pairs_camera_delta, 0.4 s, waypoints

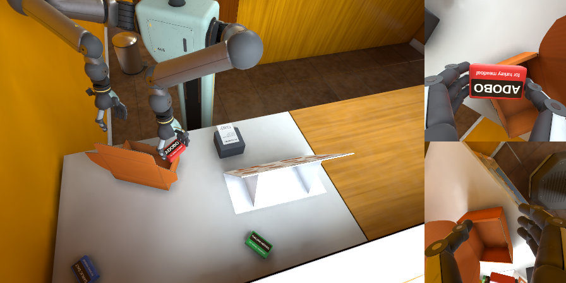R -422 -84 965, -6 73 68, 38 -61 69, 75, tips 0 -47 145, 23 46 147, 0 46 147, -23 46 147. L -155 28 921, 8 70 71, -63 59 -51, 84, tips 0 54 145, 23 -48 147, 0 -47 146, -23 -47 146. Base. Camera 1713, 4 -57 -82

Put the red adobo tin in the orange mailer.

R: position x=+0 y=+0 z=+1 rotation rx=+0.0 ry=+0.1 rz=-0.1 grip=+1 thumb thumb_x=+0 thumb_y=-1 thumb_z=+0 index index_x=+0 index_y=+0 index_z=+0 middle middle_x=+0 middle_y=+0 middle_z=+0 ring ring_x=+0 ring_y=+0 ring_z=+0 | L: position x=-60 y=+14 z=+6 rotation rx=+3.3 ry=-11.6 rz=-23.6 grip=-15 thumb thumb_x=+0 thumb_y=-26 thumb_z=-1 index index_x=+0 index_y=+16 index_z=-1 middle middle_x=+0 middle_y=+15 middle_z=-1 ring ring_x=+0 ring_y=+14 ring_z=-1 | base forward=+0 left=+0 turn_left=+0.0
